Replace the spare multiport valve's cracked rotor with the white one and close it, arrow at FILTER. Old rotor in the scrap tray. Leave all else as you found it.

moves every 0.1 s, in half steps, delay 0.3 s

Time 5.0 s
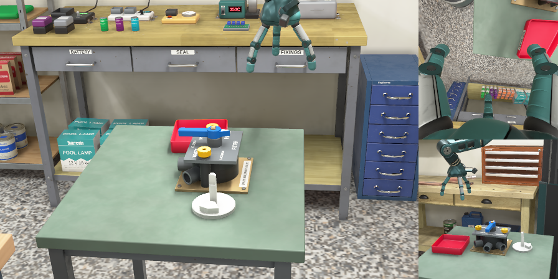C525 R537601583500600500413500550148t500416653i573542653m427542653e556522540

hold
R496502497500496500500t500506500i495497500m505497500
R491506495500488500500t500512500i490494500m510494500
R481512489498480500500i490494500m510494500
R474516484498472500500t500509500i491495500m509495500
R472520482498466500500t500506500i491495500m509495500
R472518484498466500500t500505500i491495500m509495500
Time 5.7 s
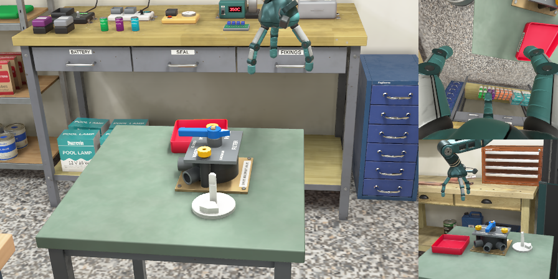C525 R535602582500600500411500545134t500424653i565538653m435538653e556522539

R472520482496466497500t500505500i491495500m509495500
R472518482496466497500t500507500i491495500m509495500
R474518482498466500500t500508500i491495500m510495500
R472516482498466500500t500508500i490494500m510494500
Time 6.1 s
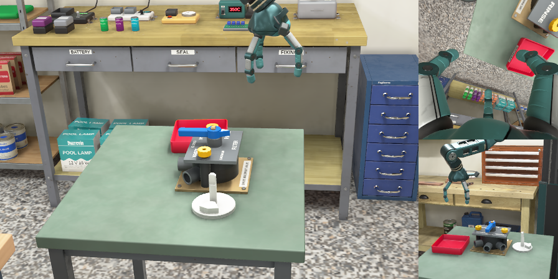C525 R529606578501600498402501521113t500433653i555532653m445532653e551526535

R470514481496466497500t500508500i490494500m510494500e490546470
R473516480496466497500t500508500i490494500m510494500e495578463
R473516476498468500500t500508500i490494500m510494500
R473514476498466500500t500508500i489494500m511494500
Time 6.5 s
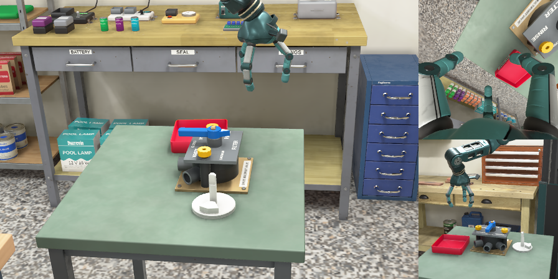C525 R524610574503600496400503495090t500442653i544526653m456525653e547529531

R476514472498466500500t500511500i491495500m506497500
R476510472498466500500t500512500i495497500m505497500
R478510468498466500500t500512500i497498500m504498500
R477508466500466502500t500502499i497498499m503498499
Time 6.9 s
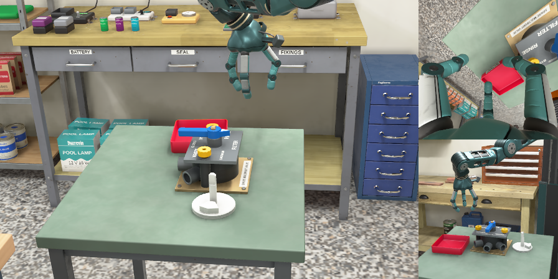C525 R518613569505600495404503473069t500450653i534520653m466520653e546544523

R481508463500466502500t500509497i486492495m515492495
R484504459500466502500t500504500i499500500m501500500
R486502455500466502500t500506499i494497498m506497498
R489500454500468502500t500512497i489494495m511494495
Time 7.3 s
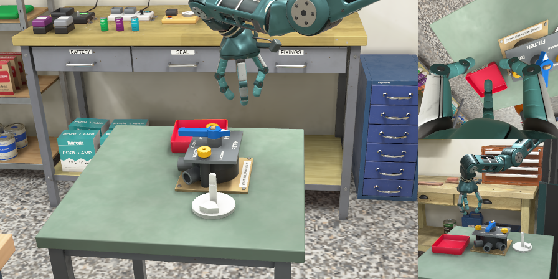C525 R513615562506600495416502446051t500462652i528516652m472516652e546555515

R493498452502468502500t500500501i505503501m496503501
R495498451501466504500
R496498449499466504500
R498494447499466504500
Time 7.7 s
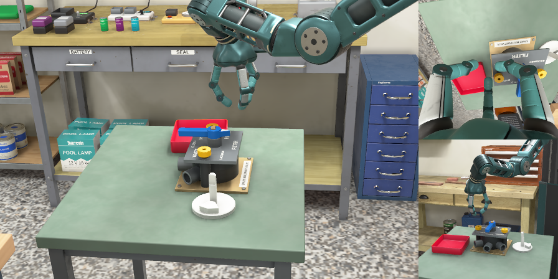C525 R510615552506600497432502426028t500473650i517510649m483510649e549566506

R498494447501466504500
R498494447501466504500
R498494447499466504500
R496494449499466504500
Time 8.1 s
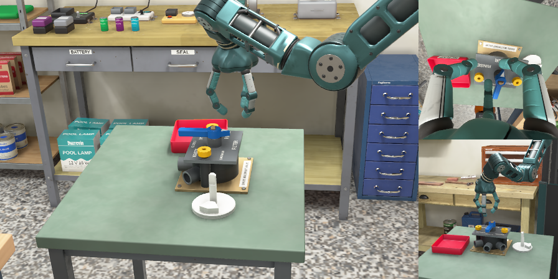C525 R509614541503600499454500411047t500468653i528516652m473516652e554575497

R495496455500472502500
R495498465500478502500
R495500479500486502500
hold
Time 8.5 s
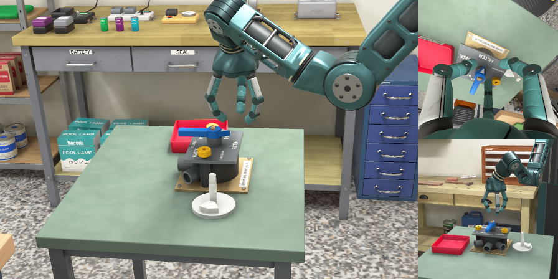C525 R508613529500600500478500402047t500468653i528516652m473516652e559582489

hold
hold
hold
B502500500
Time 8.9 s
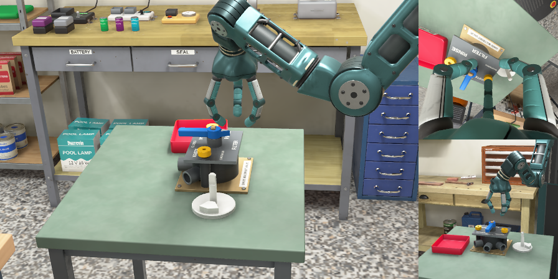C525 R508613525500600500486500401047t500468653i528516652m473516652e561584486

B511500500
B524500500
B534500500
B532500500
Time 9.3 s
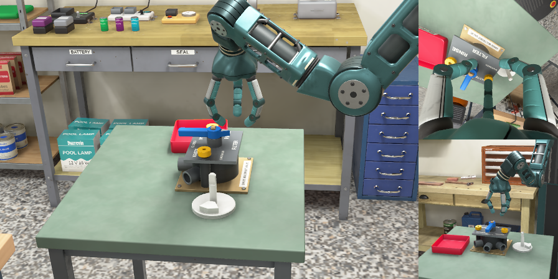C525 R507613526499600500486500401047t500468653i528516652m473516652e561584486

B520500500
hold
hold
hold
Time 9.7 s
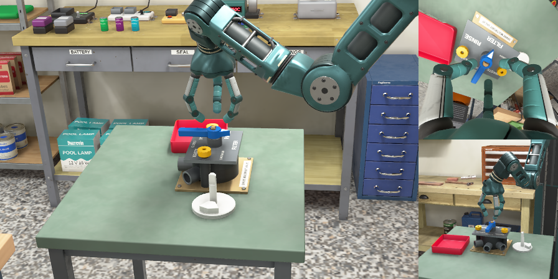C525 R495614533500600500486500401047t500468653i528516652m473516652e550584492

hold
hold
hold
hold
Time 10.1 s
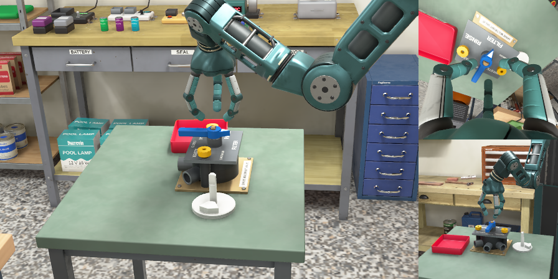C525 R497612532499600500486500401047t500468653i528516652m473516652e549583493

hold
hold
R502500498
R500514502
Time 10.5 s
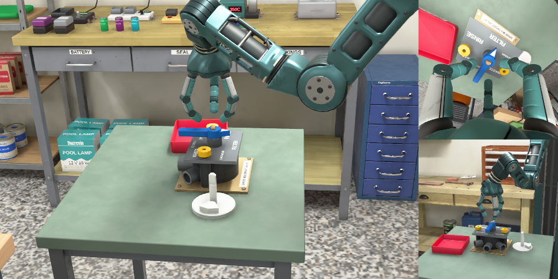C525 R495613533500600500486500401047t500468653i528516652m473516652e549584493

R500530502t500504499i498499500m502499500
R500538500t500506499i496498500m504498500
R502538498t500506500
R502530498t500504500i496498500m504498500
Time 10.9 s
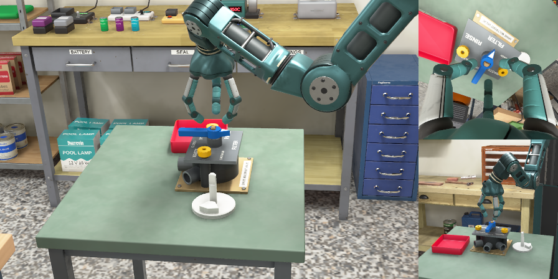C525 R496615532500600500486500401047t500468653i528516652m473516652e549584493

R502520500t500504500i496498500m504498500
Rt500505500i496498500m504498500
Ri496498500m499500500
Rt500499500i496498500
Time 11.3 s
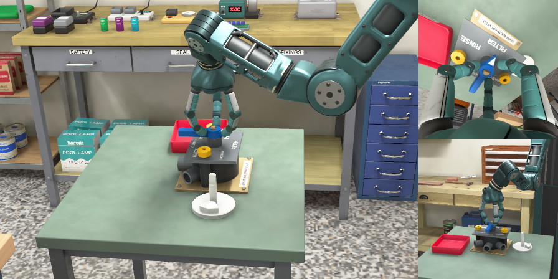C525 R496622532500600500486500401037t500474652i524514652m477514652e552585492

Ri496498500
Rt500507498i493496497m510494497
Rt500520492i480488488m523487488
Rt500529485i469482477m534481478
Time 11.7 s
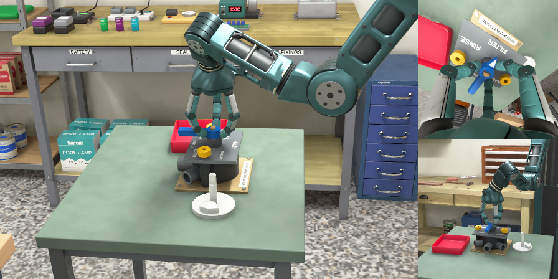C525 R496623533500600500486500401033t500476653i520512653m477514652e552586492

R498486500t500530483i468482476m532481477
R498470500i471483478m531482478
R498456500t500530482
R500452500t500530483i472483479
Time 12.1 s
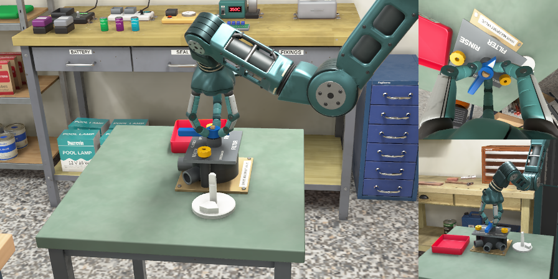C525 R496623532500600500486500401024t500478652i515509650m481511651e552586492

R506462487500498500500t500529484i474484481m529483480
R514478472500494500500t500523488i480488487m522486486
R524494447500490500500t500522489i482488489m521487488
R534506424500488500500i482488489m521487488
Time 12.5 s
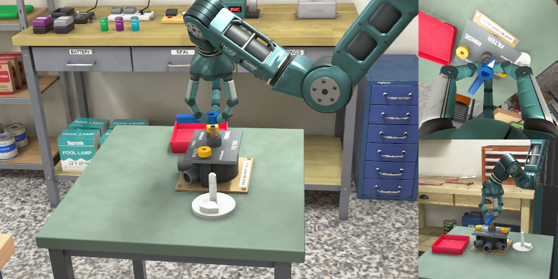C525 R496613532499600500486500401024t500478652i515509650m482511651e550584493

R537518413500488498500i482488489m521487488
R540526411498486498500t500525486i479486485m524485484
R540534411498486500500t500526486i479486485m525485484
R537540413498486500500t500524487i481487487m523486486
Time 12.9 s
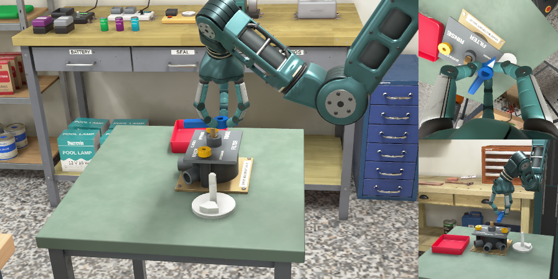C525 R502613519499600500494500400024t500478652i515509650m481511651e555588487

R537546417498486500500t500523489i483487489m521486488
R534552420500486500500t500525486i479486486m524484484
R531562426500486500500t500524487i481486487m522485486
R528568433498486500500t500527485i478484485m526483483
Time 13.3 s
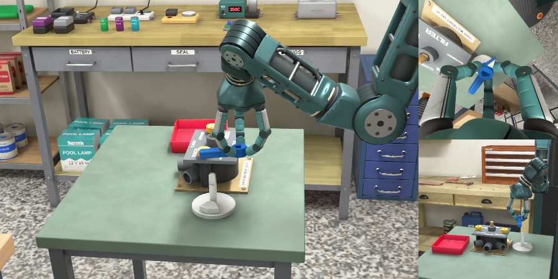C525 R510621500500600500504500400024t500478652i515509650m481511651e568594478

R524574449498486500500t500529483i475483482m529482480
R515574466498488500500t500531482i474482480m530481478
R509560483498492500500i474482480m530481478
R503542494t500526485i478484484m526483482
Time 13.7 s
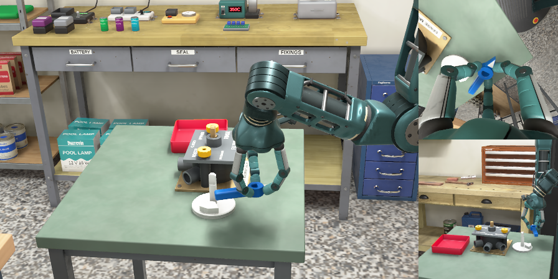C525 R517635484500600500515500401024t500478652i515509650m481511651e581596475

R500524500500498500500t500512495i490493494m512492494
R498510500t500499500i500500501m500500501
R500504500t500499500i501501500m499501500
Rt500499500i501501500m498501500
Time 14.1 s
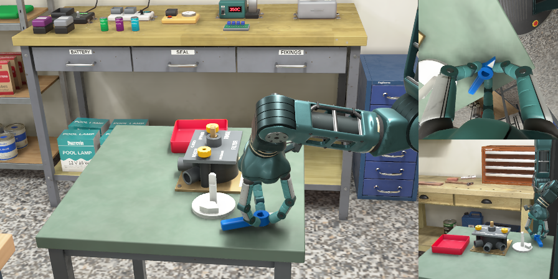C525 R519647481500600500520500402024t500478652i515509650m482511651e587597475

Rt500499499i502501499m498501499
Rt500497500i504502500m496502500
Rt500492500i510506501m492505501
R500496500t500498500i505503501m497502501
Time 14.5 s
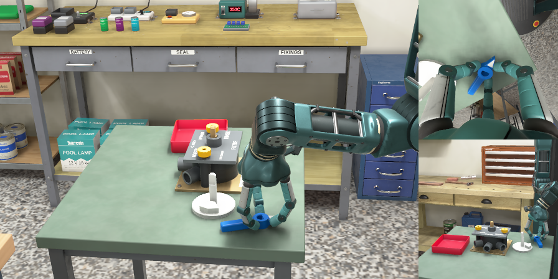C525 R519647481500600500520500402029t500475653i517510651m480512651e587597475

R500484500t500501500m500500501
R498468502i499500501
R490454513500504500500
R480446525500506500500
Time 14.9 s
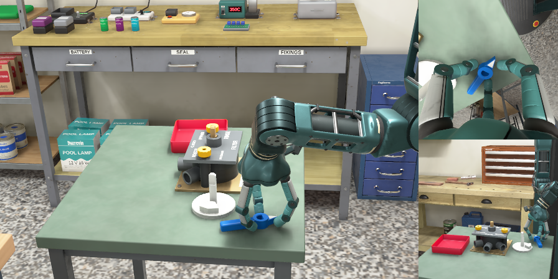C525 R519647481500600500520500402042t500470652i524514652m474515652e587597475

R467444544500508500500
R457444558500508500500
R452446566500508500500
R449452569500510500500
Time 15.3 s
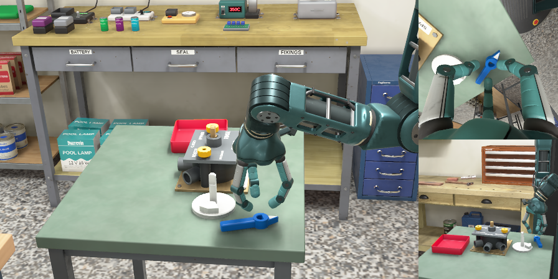C525 R516636485500600500517500402038t500473652i523513652m476514652e583597475

R449458571500510500500
R447464571502510500500
R447472571502508500500
R449480571502508500500
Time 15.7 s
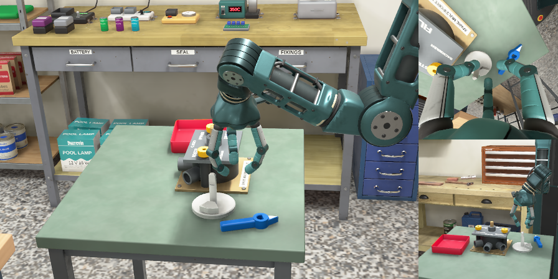C525 R505625499500600499510499401037t500473652i523513652m476514652e570594477

R459494559500508500500
R470510540500506500500t500503500i498499500m502499500
R483526522t500505500i496497500m504498500
R495534507502502502500
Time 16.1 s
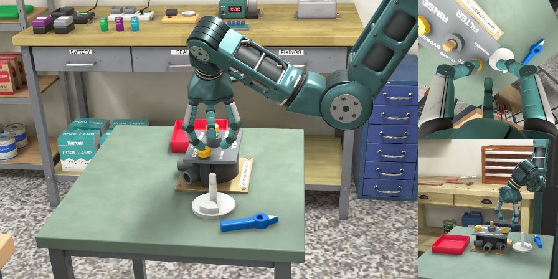C525 R494620515500600500504500400037t500473652i523513652m476514652e555589483

R500532500t500505500i496497500m504498500
R500522498t500505500i496497500m504498500
R500510500t500505500i496497500m499500500
Rt500505500i498499500m499500500
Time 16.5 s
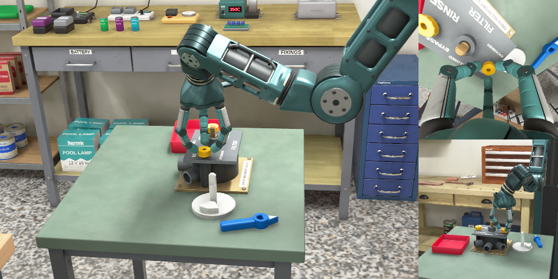C525 R491625519500600499502499400030t500477652i520512653m479512652e552587486

Rt500510495i486492492m515492492
Rt500521488i472484481m529483481
R500502498500498500500t500525484i468481475m534480476
R500502500500484500500t500520489i473485482m528484483
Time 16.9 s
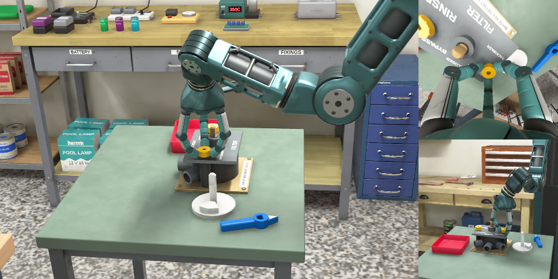C525 R491628519499600500501500400025t500482653i518510653m480512653e553587486

R500500500500468500500t500519489m527485483
R500500500500456500500t500520488i472484480m528484481
R500500500500448500500t500524486i469483477m532482478
R502500500500446500500t500523487i470483478m531483479
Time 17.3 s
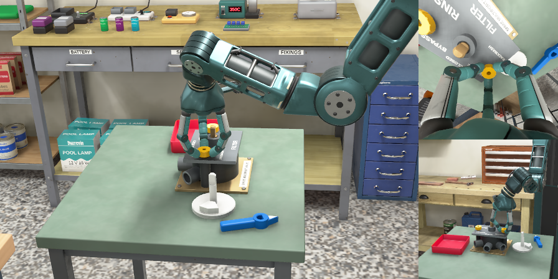C525 R491628519500600500510500400021t500483651i516509652m482510651e554588486

R502500500500448500500t500515492i479488487m521488488
R502500498500454500500t500505498i492496497m508496497
R502500498500462500500t500499500i501500500m499500500
R502500500500478500500t500499500i501501500
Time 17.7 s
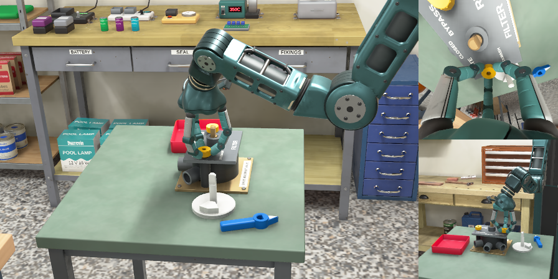C525 R490628519500600500546500411021t500483651i516509651m482510651e559590485

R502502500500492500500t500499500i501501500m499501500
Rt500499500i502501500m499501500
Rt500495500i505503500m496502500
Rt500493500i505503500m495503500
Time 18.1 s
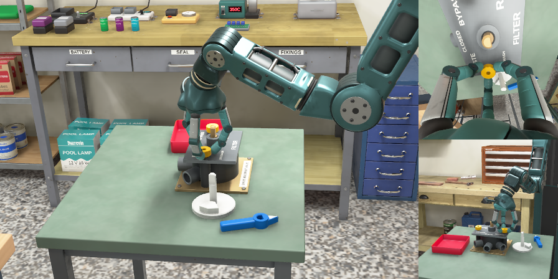C525 R490628519500600500565500424025t500480652i518510652m480511652e561591486

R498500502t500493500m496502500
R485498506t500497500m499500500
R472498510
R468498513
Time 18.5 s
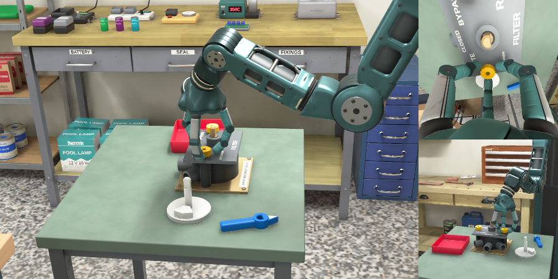C525 R491628519500600500566500424035t500475652i522513652m477514652e562591486

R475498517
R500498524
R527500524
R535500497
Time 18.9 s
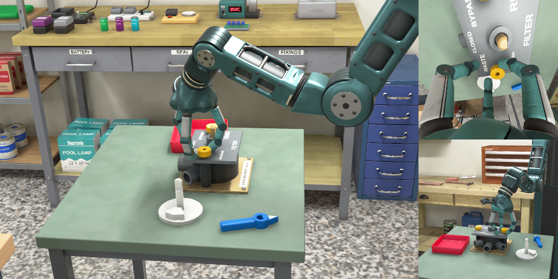C525 R486628521500600500565500424040t500473652i526515653m476514652e557589487

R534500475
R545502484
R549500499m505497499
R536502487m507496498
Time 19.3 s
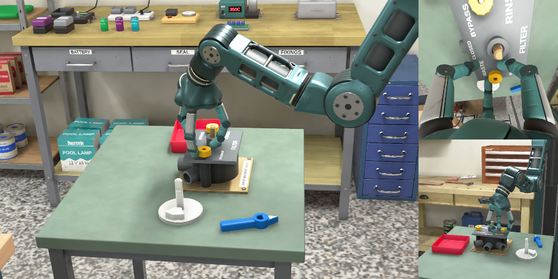C525 R489627523499600500565500424040t500473652i523514652m473516653e559590488

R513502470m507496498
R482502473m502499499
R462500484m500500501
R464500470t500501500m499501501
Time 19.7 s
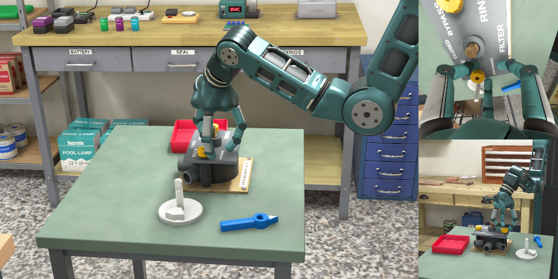C525 R497628519499600500565500424037t500473652i523513652m476514652e566593485

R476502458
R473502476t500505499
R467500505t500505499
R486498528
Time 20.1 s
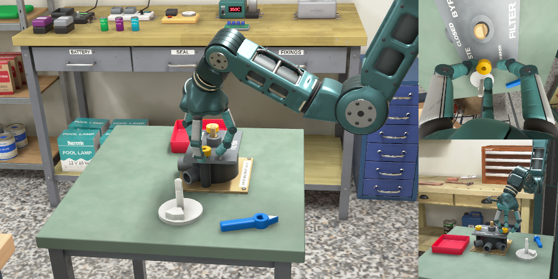C525 R491627515500600500565500424040t500469653i523513652m477513652e563592484

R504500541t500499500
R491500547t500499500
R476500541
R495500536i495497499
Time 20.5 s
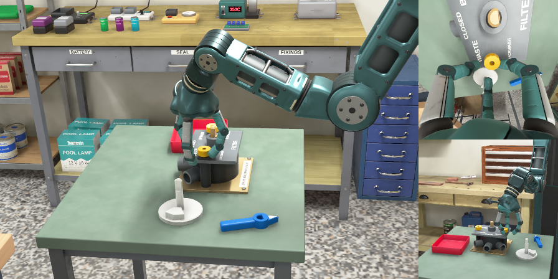C525 R488628515501600500565499424039t500474652i526515653m477513652e559590485

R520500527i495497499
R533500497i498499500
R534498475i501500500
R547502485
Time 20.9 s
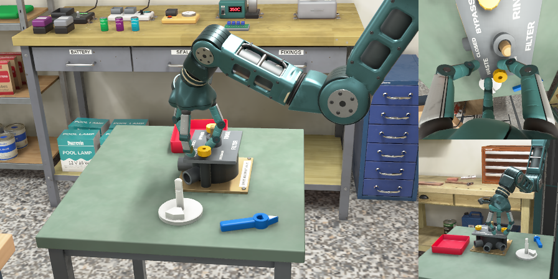C525 R486628524500600500565500424037t500473652i524514652m477513652e557589489

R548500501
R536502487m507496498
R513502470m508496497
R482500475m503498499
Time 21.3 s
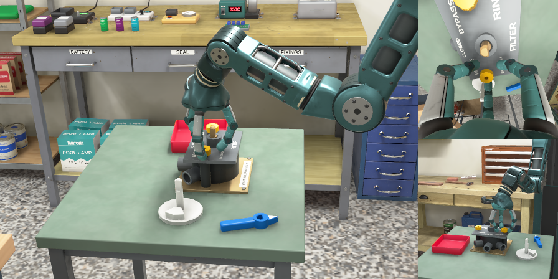C525 R494627521499600500565500424042t500473652i523514652m471517654e563591487

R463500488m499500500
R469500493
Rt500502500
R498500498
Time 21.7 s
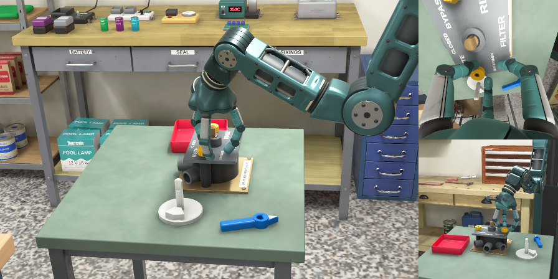C525 R495627518500600500565500424038t500471653i524514652m478513652e566593485

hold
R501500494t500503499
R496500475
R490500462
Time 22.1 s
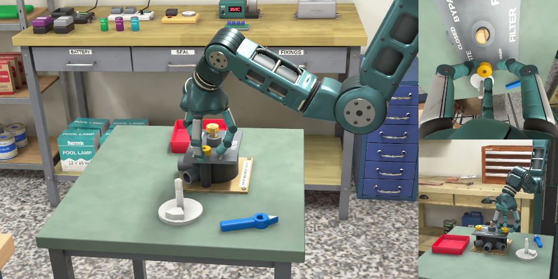C525 R492628517500600500565500424039t500471653i524514652m477514652e563592485

R475502478t500506498
R467502505
R486498528t500502499
R506498541t500499500
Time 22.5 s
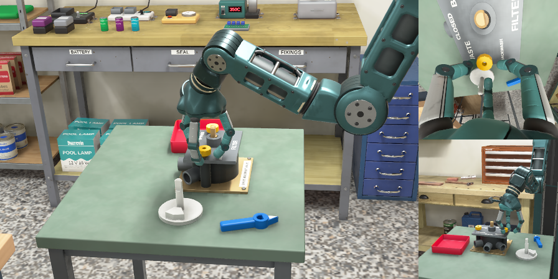C525 R490628513500600500565500424039t500471653i524514652m477514652e563592484

R491498545t500498501
R476500541i496498499
R495500536i494497499
R522500526
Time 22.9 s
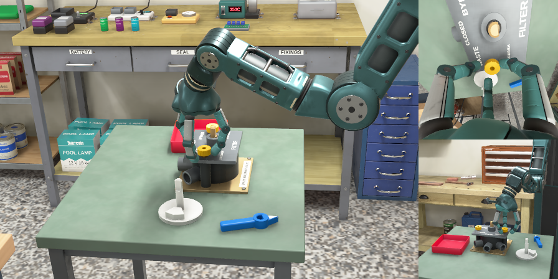C525 R488628518500600500565500424039t500474652i527516653m477514652e559590486

R535500497i498499500
R534498477
R545502486i501501500
R548500501m505497499
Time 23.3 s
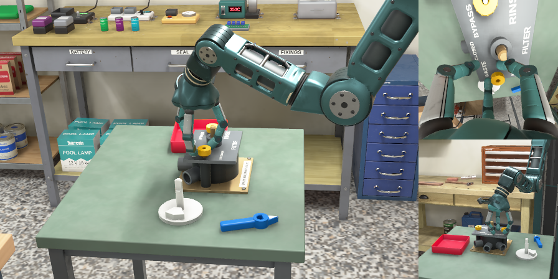C525 R488628525500600500565500424038t500473653i523513652m475514652e558589489

R536502487m507496499
R513502468m508495498
R482500473m503498499
R464500484m500500499
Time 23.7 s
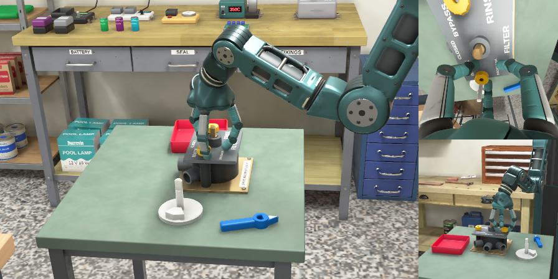C525 R496627521500600500565500424040t500473653i523513652m473516653e565592486

R466500471m499501500
R476502458
R471502475t500505499
R467500505t500506498
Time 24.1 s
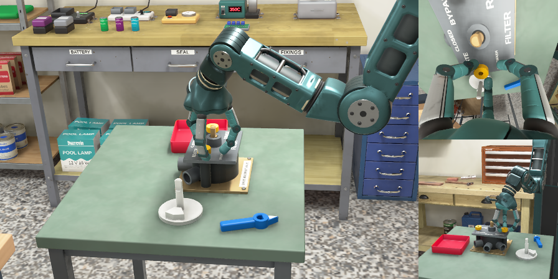C525 R493627517500600500565500424038t500470653i523514652m478513652e564592485

R485498530t500502499
R512498538t500499500
R520494529
R516492513i496498499
